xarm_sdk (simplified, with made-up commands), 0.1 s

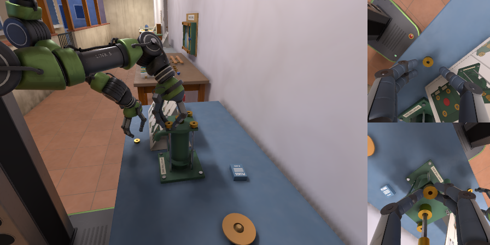R 444 -35 951, -2 0 -100, -86 51 2, 17, tips 0 -17 143, 12 19 146, -12 17 146. L 311 210 784, 0 0 -100, 78 63 0, 41, tips 0 30 146, 12 -29 147, -12 -29 147. Base. Camera 378 -580 1259, 18 86 -49, 98 -20 1
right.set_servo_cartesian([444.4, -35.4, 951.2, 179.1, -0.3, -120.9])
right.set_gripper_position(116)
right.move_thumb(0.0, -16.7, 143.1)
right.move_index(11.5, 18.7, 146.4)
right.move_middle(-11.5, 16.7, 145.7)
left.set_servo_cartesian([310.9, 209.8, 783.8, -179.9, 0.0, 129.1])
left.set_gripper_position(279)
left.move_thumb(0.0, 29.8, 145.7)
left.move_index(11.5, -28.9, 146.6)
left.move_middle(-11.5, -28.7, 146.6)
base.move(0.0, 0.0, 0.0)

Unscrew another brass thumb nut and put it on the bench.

right.set_servo_cartesian([444.6, -35.1, 953.6, 180.0, -0.1, -88.4])
right.set_gripper_position(17)
right.move_thumb(0.0, 10.5, 128.9)
right.move_index(11.5, -8.3, 134.3)
right.move_middle(-11.5, -8.0, 134.7)
left.set_servo_cartesian([310.9, 209.9, 783.7, -180.0, 0.0, 129.1])
left.set_gripper_position(277)
left.move_thumb(0.0, 29.3, 144.8)
left.move_index(11.5, -29.0, 146.5)
left.move_middle(-11.5, -28.8, 146.5)
base.move(0.2, 0.1, 0.0)
